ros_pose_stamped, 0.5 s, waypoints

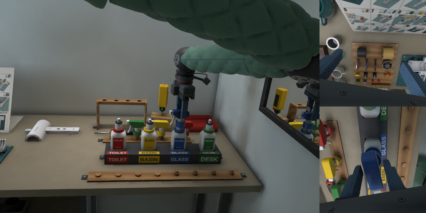R 713 -502 999, 0 0 -100, -93 -36 0, 40. L 717 569 1107, 0 0 -100, 0 -100 0, 110. Base. Camera -257 -467 1383, 93 5 -35, 8 -99 7
right_pose: {position: {x: 0.7135, y: -0.5015, z: 0.9994}, orientation: {x: 0.824, y: -0.566, z: 0.002, w: 0.002}}
right_gripper: {position: 0.0398}
left_pose: {position: {x: 0.7166, y: 0.5687, z: 1.1072}, orientation: {x: 1.000, y: 0.000, z: -0.001, w: 0.001}}
left_gripper: {position: 0.1100}
base: {forward: 0.0000, left: 0.0000, turn_left: 0.000}

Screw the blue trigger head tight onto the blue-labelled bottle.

right_pose: {position: {x: 0.7136, y: -0.5017, z: 1.0304}, orientation: {x: 0.961, y: -0.278, z: -0.002, w: 0.001}}
left_pose: {position: {x: 0.7166, y: 0.5686, z: 1.1074}, orientation: {x: 1.000, y: 0.000, z: -0.002, w: 0.001}}
